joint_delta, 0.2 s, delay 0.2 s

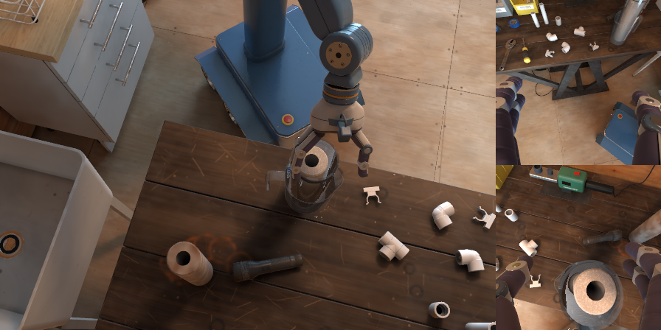R joints 155 4 94 135 34 -33, 673 -334 1197, 52 -36 -78, -48 -87 9, 110, tips 0 -64 146, 12 64 147, -12 63 147. L joints 172 20 99 24 -51 13, 574 193 1288, 39 -57 -72, -84 -54 -3, 126, tips 0 75 145, 12 -74 147, -12 -74 147. Torso joints 775. Camera 844 -582 2066, -28 13 -95, 51 86 -3

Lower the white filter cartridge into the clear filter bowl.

R547500568474489532506t500498500i500502500m500503500
